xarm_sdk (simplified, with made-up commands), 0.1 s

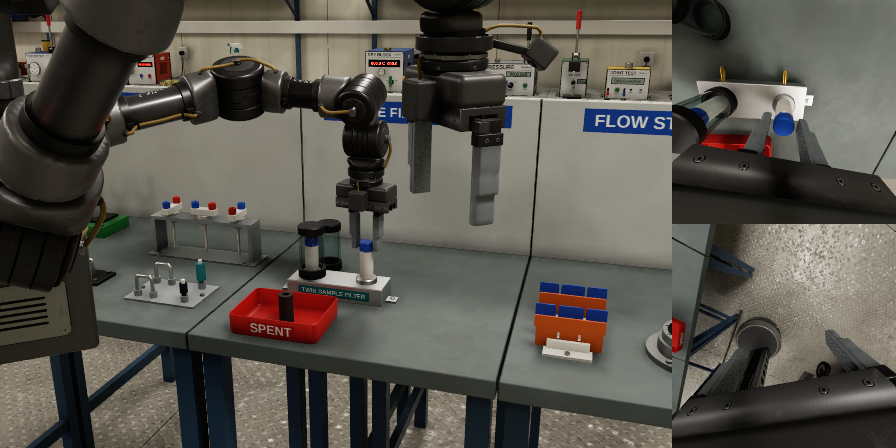R 467 -427 399, 0 0 -100, 0 -100 0, 110. L 652 209 118, 0 0 -100, 64 -77 0, 36. Base. Camera 126 -1021 591, 33 89 -31, 93 -36 -2
right.set_servo_cartesian([466.9, -427.1, 399.4, -180.0, 0.0, 0.0])
right.set_gripper_position(850)
left.set_servo_cartesian([652.1, 209.3, 117.5, 179.8, 0.0, 39.9])
left.set_gripper_position(274)
base.move(0.0, 0.0, 0.0)

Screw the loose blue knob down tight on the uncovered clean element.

left.set_servo_cartesian([652.2, 209.3, 117.9, 179.9, 0.0, 39.7])
left.set_gripper_position(112)
base.move(0.1, 0.0, 0.0)
